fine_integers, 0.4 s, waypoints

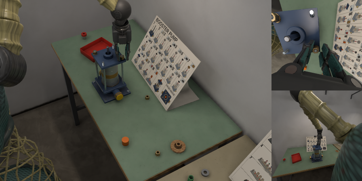R 469 -540 242, 0 0 -100, 31 -95 0, 27. Base. Camera -584 -813 1112, 69 14 -71, 20 -98 0
46908,-54020,24217,-31008,-5003,-6,2733,0,0,0

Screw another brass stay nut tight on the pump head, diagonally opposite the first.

46823,-53947,24309,-25305,-18595,-8,2733,1,0,1
